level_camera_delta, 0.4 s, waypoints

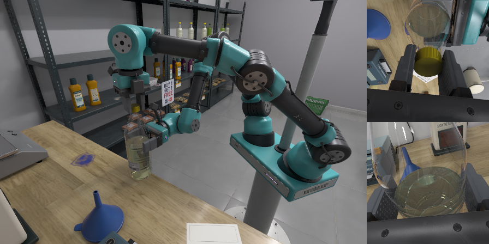R -148 367 554, -65 0 -76, -76 1 65, 79. L -149 235 552, 0 100 0, 79 0 61, 32. Camera 520, 1 46 89, 100 -2 0

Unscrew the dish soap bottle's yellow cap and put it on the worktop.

R500498500500500500494 L501487500500495500468
